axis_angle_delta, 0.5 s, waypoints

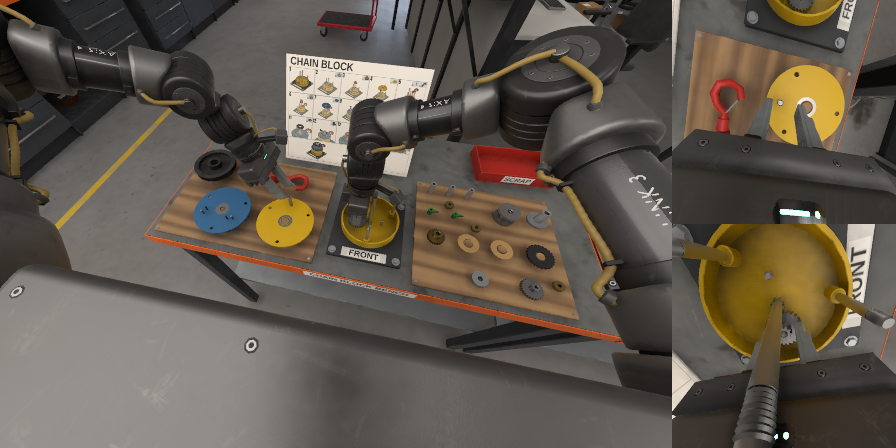R 484 24 35, 0 0 -100, -100 2 0, 30. L 485 228 103, -1 -41 -91, -100 3 0, 32. Base. Camera 117 13 590, 51 10 -86, 19 -98 0

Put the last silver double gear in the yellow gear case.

right position: -0.3 -1.1 13.7; rotation: 0.00 -0.05 1.00 3.0
